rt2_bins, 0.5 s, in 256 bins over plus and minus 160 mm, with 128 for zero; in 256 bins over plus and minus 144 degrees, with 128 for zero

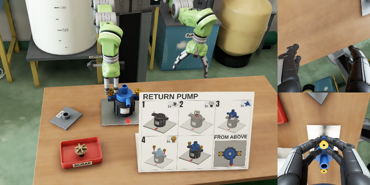R 569 -296 997, 0 0 -100, -98 21 0, 12, tips 18 -14 147, 18 13 147, -18 13 147, -18 -14 147. L 521 102 986, 2 -11 -99, -57 -82 8, 126, tips 18 74 147, 18 -74 147, -18 -74 147, -18 74 147. Base. Camera 1516 -556 1833, -70 29 -65, 33 94 5

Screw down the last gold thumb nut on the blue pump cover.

0 128 128 123 128 128 163 230 128 128 128 128 128 128 128 128 128 128 128 128 128 128 128 128 128 128 0 128 128 128 128 128 128 128 128 128 128 128 128 128 128 128
